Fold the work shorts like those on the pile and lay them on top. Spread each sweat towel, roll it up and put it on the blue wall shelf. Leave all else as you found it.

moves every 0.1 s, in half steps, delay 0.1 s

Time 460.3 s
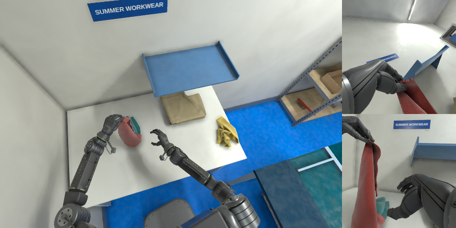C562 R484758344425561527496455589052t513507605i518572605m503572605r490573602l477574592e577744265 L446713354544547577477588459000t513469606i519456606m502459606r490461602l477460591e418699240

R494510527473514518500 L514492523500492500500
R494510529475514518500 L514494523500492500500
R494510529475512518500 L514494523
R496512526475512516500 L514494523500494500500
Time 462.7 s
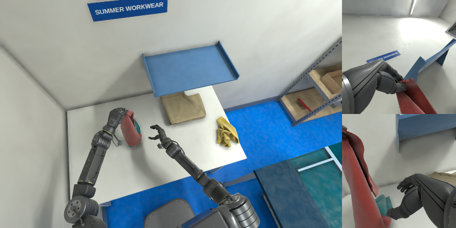C562 R482762353418553523516482597052t513507605i518572605m503572605r490573602l477574592e568744267 L449712362538547579480588457000t513469606i519456606m502459606r490461602l477460591e424699246

hold
hold
hold
hold
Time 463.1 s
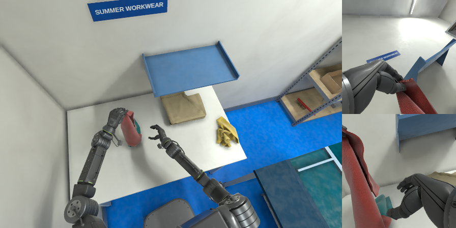C562 R482762353418553523516482597052t513507605i518572605m503572605r490573602l477574592e568744267 L449712362538547579480588457000t513469606i519456606m502459606r490461602l477460591e424699246

hold
hold
hold
hold
hold
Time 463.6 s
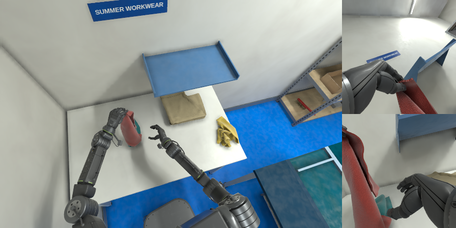C562 R482762353418553523516482597052t513507605i518572605m503572605r490573602l477574592e568744267 L449712362538547579480588457000t513469606i519456606m502459606r490461602l477460591e424699246

hold
hold
hold
hold
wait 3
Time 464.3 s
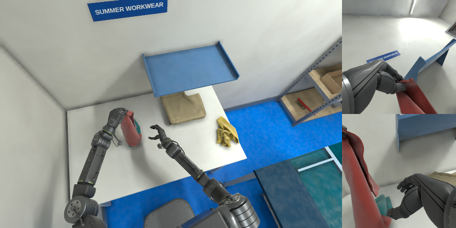C562 R482762353418553523516482597052t513507605i518572605m503572605r490573602l477574592e568744267 L449712362538547579480588457000t513469606i519456606m502459606r490461602l477460591e424699246

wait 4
R498496504t500503500i500497500m500497500r500497500l500497500
R495496512i500499500m500499500r500495500l500496500e496492522
R488494523t500509500i500496500m500498500
R482494531t499500500i500499500m500499500
R477494536t500506500i500496500m500497500
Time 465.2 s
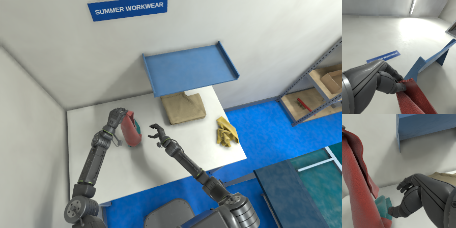C562 R480761356418553523516482597044t513513605i518569605m503570605r490568602l477570592e566743271 L449712362538547579480588457000t513469606i519456606m502459606r490461602l477460591e424699246

R473492536t500498500i500499500
R470492532
R468492530
R464494525
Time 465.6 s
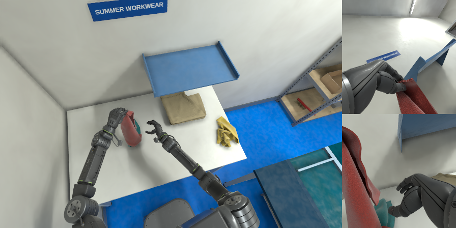C562 R475760362418553523515482597044t513511605i518568605m504568605r490568602l477570592e561740276 L449712362538547579480588457000t513469606i519456606m502459606r490461602l477460591e424699246

R461496521
R459498513
R456496505
R454496499
